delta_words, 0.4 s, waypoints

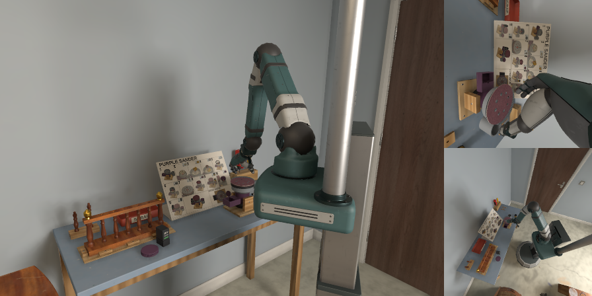R 109 442 1347, 40 76 52, -87 13 48, 76, tips 15 1 125, 21 92 126, 4 93 125. Base. Camera 684, 0 23 97, 100 0 0

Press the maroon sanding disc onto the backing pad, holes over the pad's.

R left 5 down 9 away 15 tipnear 6 cw 22 tipleft 21 open 1t501500500i500500500m500500500 B500500500
